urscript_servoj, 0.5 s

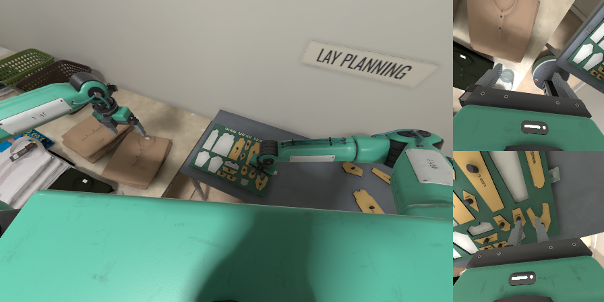R joints 66 37 -106 115 58 -72 115, 421 -130 59, 1 0 -100, -50 -87 0, 28. L joints 69 77 -77 113 -97 85 -144, 486 439 249, 0 0 -100, 0 -100 0, 110. Torso joints 821. Base. Camera 123 7 746, 51 4 -86, 7 -100 0
servoj([1.1550, 0.6499, -1.8499, 2.0002, 1.0126, -1.2584, 2.0120]) # right
rq_move(191) # right
servoj([1.1966, 1.3505, -1.3395, 1.9769, -1.6990, 1.4769, -2.5180]) # left
rq_move(0) # left
set_torso([0.821])
set_base([0.000, 0.000, 0.0000])

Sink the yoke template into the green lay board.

servoj([1.1406, 0.9527, -1.9159, 2.1976, 0.9115, -1.1985, 1.9427]) # right
rq_move(184) # right
servoj([1.1964, 1.3501, -1.3397, 1.9759, -1.6990, 1.4768, -2.5188]) # left
set_base([0.000, 0.000, 0.0004])
